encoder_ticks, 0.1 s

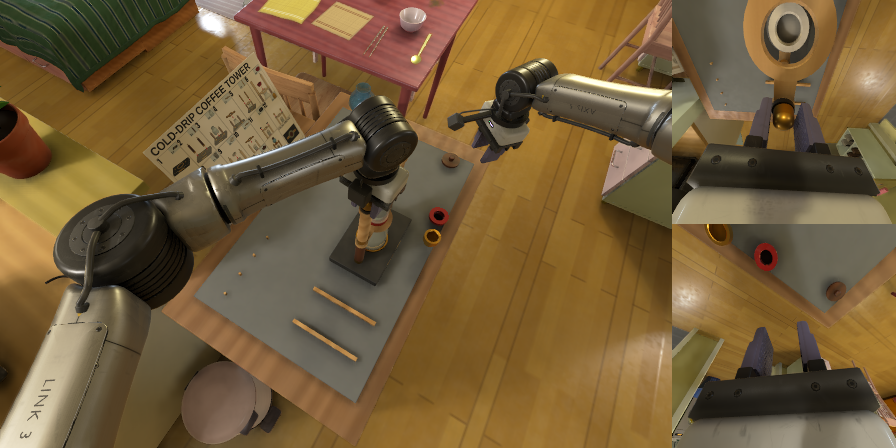R joints 91 50 -118 67 -78 65 104, 599 -459 255, 0 0 -100, 100 1 0, 33. L joints 80 -6 -87 74 79 -91 27, 496 -148 330, 0 0 -100, -78 -62 0, 30. Torso joints 749. Base. Head -15 63. Camera 221 -16 838, 43 -11 -89, -25 -97 0
3088,2617,700,2814,1160,2789,3229,33,2956,1981,1058,2885,2947,1011,2360,30,749,0,0,2048,1882,2768

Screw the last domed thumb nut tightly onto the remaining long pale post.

3088,2617,700,2814,1160,2788,3229,33,2942,1980,1077,2883,2929,996,2675,30,749,0,0,2048,1884,2768
